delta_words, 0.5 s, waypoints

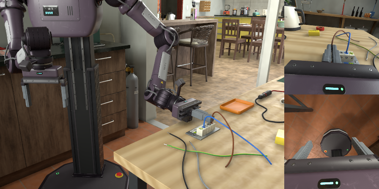R -311 301 787, 0 100 0, -100 0 4, 110. L 226 362 797, 67 6 -74, -74 0 -67, 3. Camera 1222, 0 33 94, 100 0 0

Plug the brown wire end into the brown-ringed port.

R right 1 near 1 L down 1 tipaway 0 open 10
